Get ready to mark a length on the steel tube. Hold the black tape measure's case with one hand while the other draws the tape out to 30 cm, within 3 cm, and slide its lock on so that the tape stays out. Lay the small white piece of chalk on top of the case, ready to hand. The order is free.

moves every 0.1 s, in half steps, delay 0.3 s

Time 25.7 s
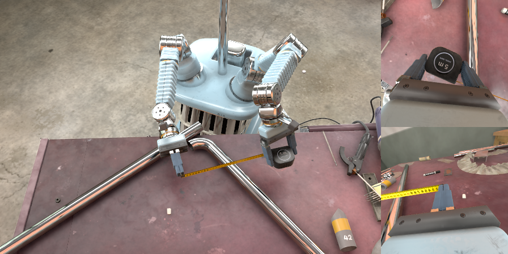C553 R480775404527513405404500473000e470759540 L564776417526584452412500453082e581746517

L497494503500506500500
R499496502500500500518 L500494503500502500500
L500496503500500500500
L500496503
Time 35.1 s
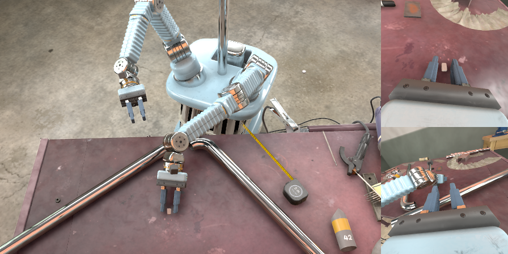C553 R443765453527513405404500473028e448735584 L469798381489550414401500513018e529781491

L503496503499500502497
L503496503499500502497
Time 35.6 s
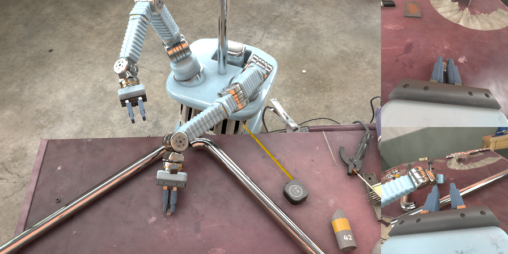C553 R443765453527513405404500473028e448735584 L469798382488550414401500513013e530780491

L502496501500500500506
hold
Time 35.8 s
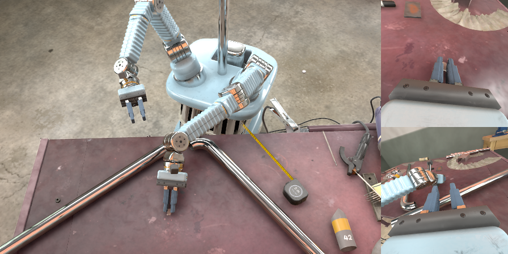C553 R443765453527513405404500473028e448735584 L469798382488550414401500513013e529780491

hold
hold
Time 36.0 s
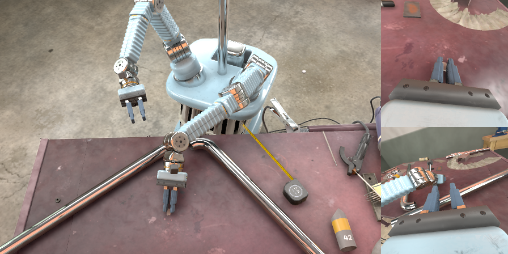C553 R443765453527513405404500473028e448735584 L469798382488550414401500514013e530780490

L505482509500500500507
L506462518
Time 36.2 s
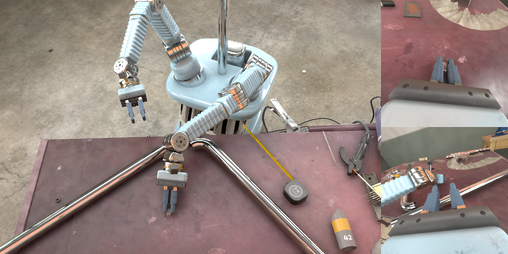C553 R443765453527513405404500473028e448735584 L469798382488550414401500514013e529781491

L507434532
L512420542
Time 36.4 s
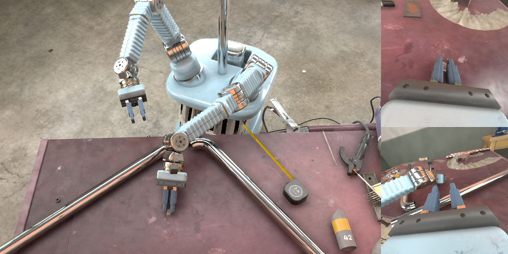C553 R443765453527513405404500473028e448735584 L469798382488550414401500514013e529780491

L536416544500496500500
L566424540500494500500
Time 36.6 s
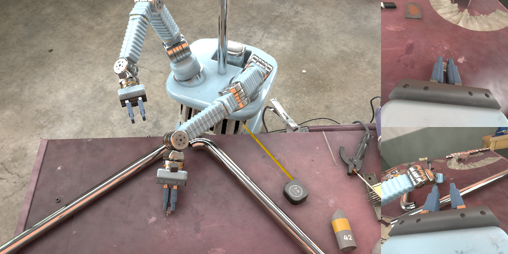C553 R443765453527513405404500473028e448735584 L469794383488550414401500514013e531777492

L596450526500490500500
L613474514500490500500
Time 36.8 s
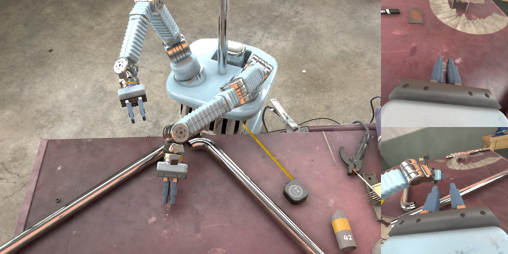C553 R443765453527513405404500473028e448735584 L470786387488550414401500514013e534771494

L623492506500488500500
L624494505500488500500
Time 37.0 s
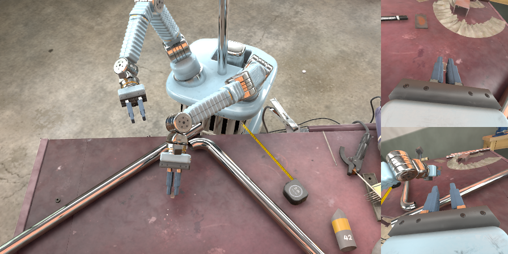C553 R443765453527513405404500473028e448735584 L477780391490550414401500511013e542764496

L624494505502488501500
L624496505503488500500
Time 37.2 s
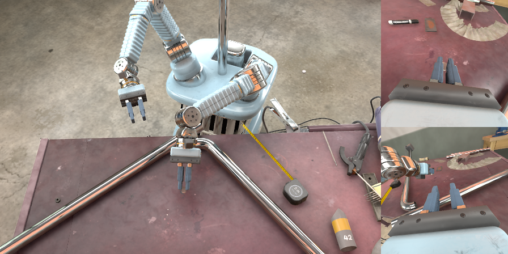C553 R443765453527513405404500473028e448735584 L491778392494550413400500507013e552759498

L624498505501488498500
L623498506501488498500
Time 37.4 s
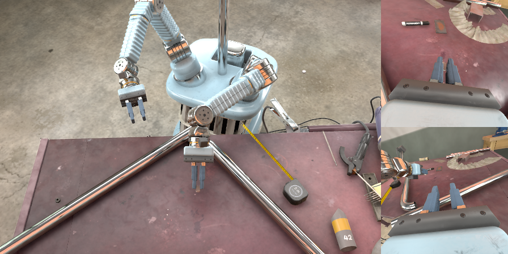C553 R443765453527513405404500473028e448735584 L500778392497549413400500504013e560756501

L623500506500488500500
L621500508500488500500
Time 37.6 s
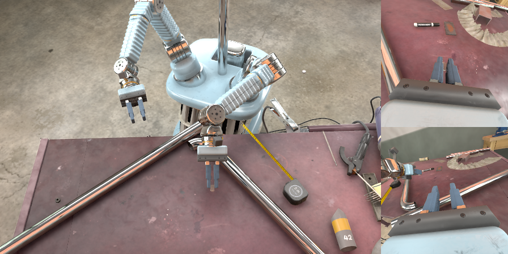C553 R443765453527513405404500473028e448735584 L515778393501550413400500499013e567753504

L621502505500488500500
L620502506500488500500
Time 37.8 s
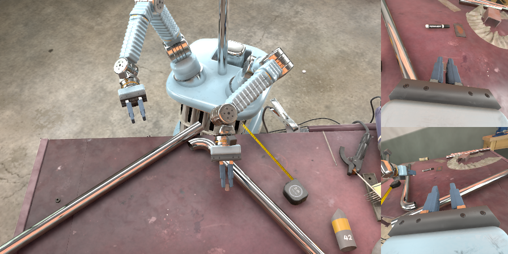C553 R443765453527513405404500473028e448735584 L523778393503550414400500496013e572750508

L621504505500486500500
L621504508500486500500
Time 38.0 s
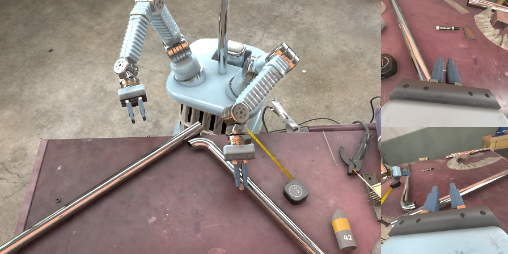C553 R443765453527513405404500473028e448735584 L535778394507550414400500492013e577748512

L617504507500488500500
L610504506500490500500
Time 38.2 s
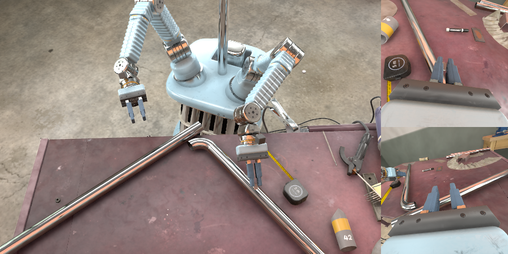C553 R443765453527513405404500473028e448735584 L547779394510550414401500488013e581747515

L590508505500492500500
L567516504500492500500
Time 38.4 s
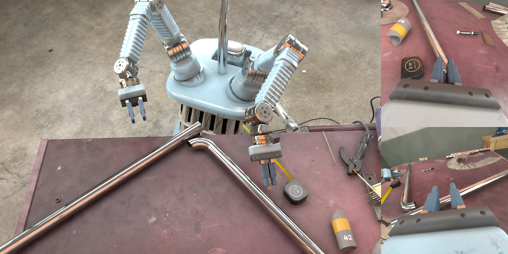C553 R443765453527513405404500473028e448735584 L558780394514550414401500484013e584745519

L539526504
L519530503
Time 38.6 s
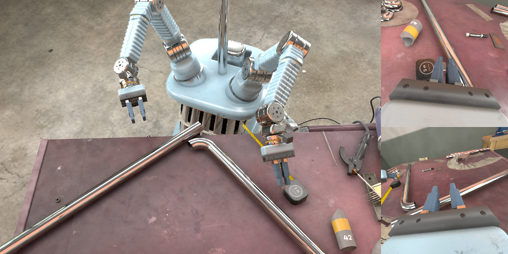C553 R443765453527513405404500473028e448735584 L570781395517550415402500480013e586745521

L506532502
L499528502
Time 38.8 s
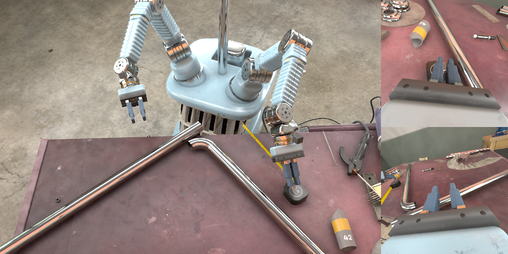C553 R443765453527513405404500473028e448736584 L574783395519550415402500478013e587745521

L499518502
L499506502
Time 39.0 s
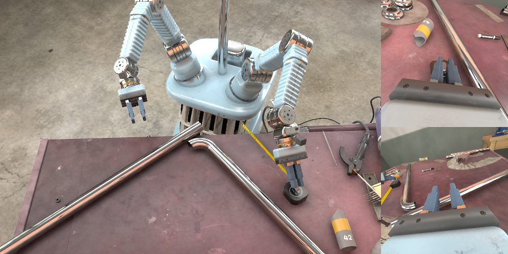C553 R443765453527513405404500473028e448736584 L576787395519550415402500478013e587745521

hold
hold
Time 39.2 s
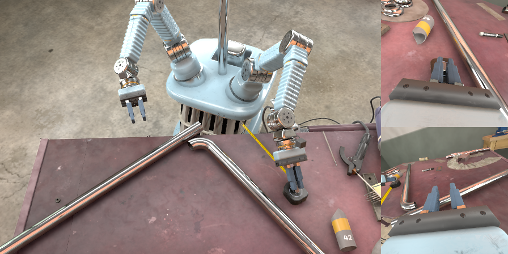C553 R443765453527513405404500473028e448736584 L575789395519550415402500478013e587745520

hold
hold
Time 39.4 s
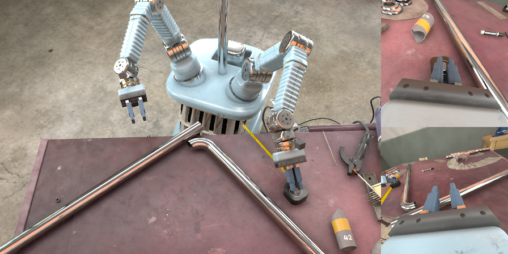C553 R443765453527513405404500473028e448735584 L575790395519550415402500478013e587745520

L497496503
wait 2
L499496502
hold
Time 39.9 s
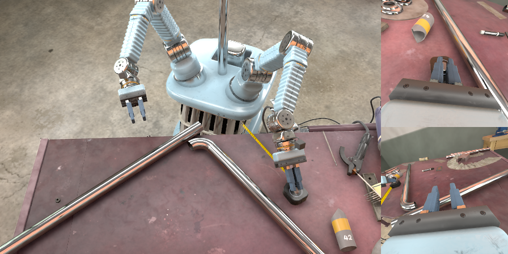C553 R443765453527513405404500473028e448735584 L575790395519550415402500478013e587745521

hold
L500496503500500500517
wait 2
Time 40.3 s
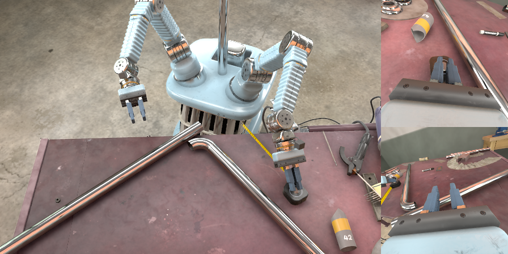C553 R443765453527513405404500473028e448735584 L575790395519550415402500478013e587745520

hold
L499488504
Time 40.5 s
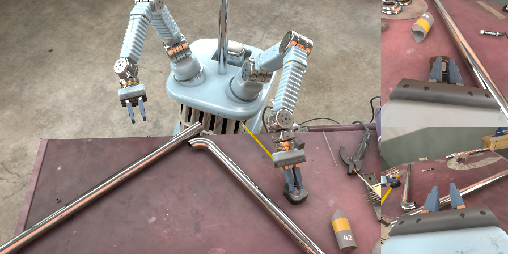C553 R443765453527513405404500473028e448735584 L575790395519550415402500478030e587745521

L498470509
L495446519500500500512
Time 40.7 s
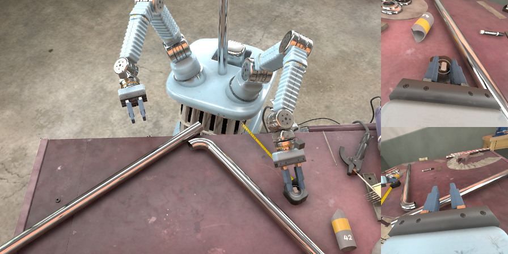C553 R443765453527513405404500473028e448735584 L575790395519550415402500478030e587745521

L493422533
L490410544500500500522
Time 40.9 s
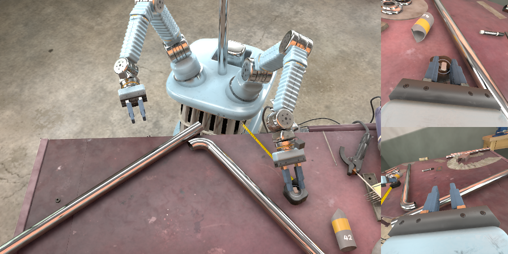C553 R443765453527513405404500473028e448735584 L575788396519550415402500478030e587745521

L489408551
L490420546500500500510
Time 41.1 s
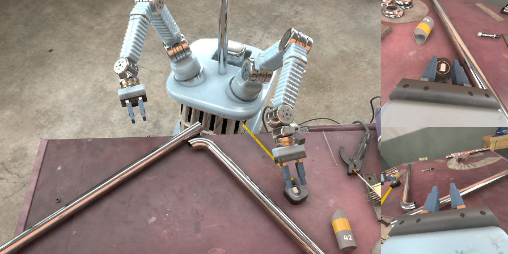C553 R443765453527513405404500473028e448735584 L574782398519550416402500478042e586743524

L492436538
L496460523
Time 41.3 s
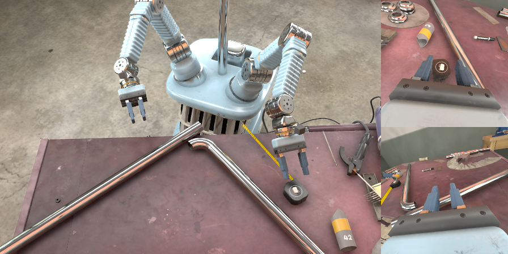C553 R443765453527513405404500473028e448735584 L573773403519550416402500478059e586741529

L498480512
hold
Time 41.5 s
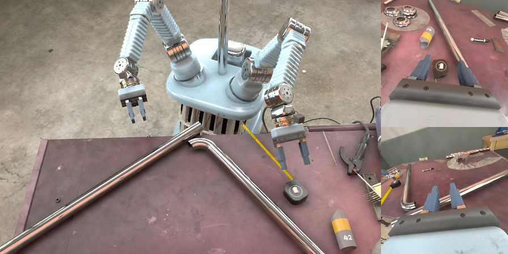C553 R443765453527513405404500473028e448736584 L572767407519550415402500478066e586739533

hold
hold
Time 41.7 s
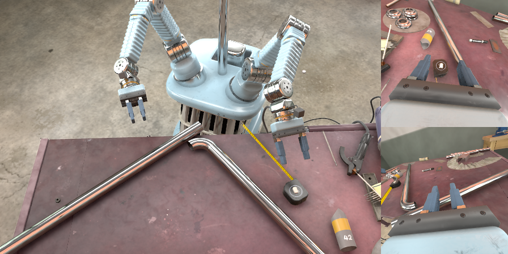C553 R443765453527513405404500473028e448736584 L572765408519550416402500478066e585739534

hold
hold
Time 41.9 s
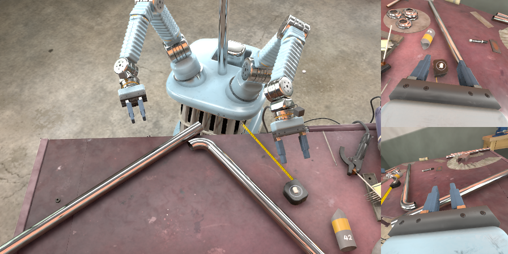C553 R443765453527513405404500473028e448736584 L572765408519550416402500478066e585739534

hold
hold
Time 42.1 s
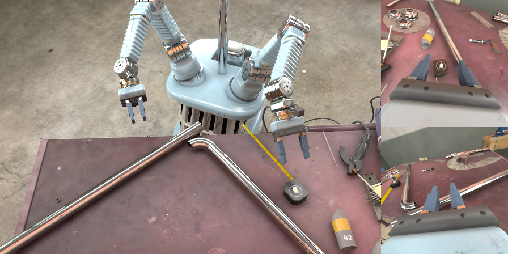C553 R443765453527513405404500473028e448736584 L572765408519550416402500478066e585739534

hold
hold
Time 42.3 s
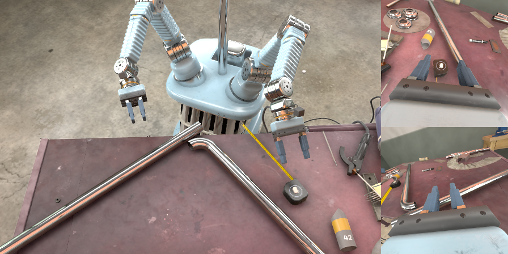C553 R443765453527513405404500473028e448736584 L572765408519550416402500478066e585739534

hold
hold
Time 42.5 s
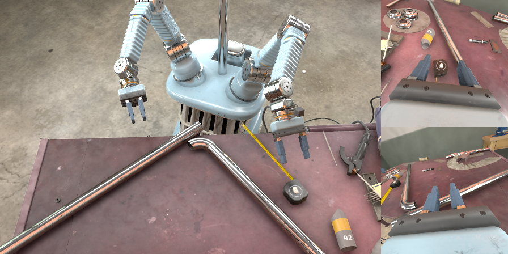C553 R443765453527513405404500473028e448736584 L572765408519550416402500478066e585739534

done
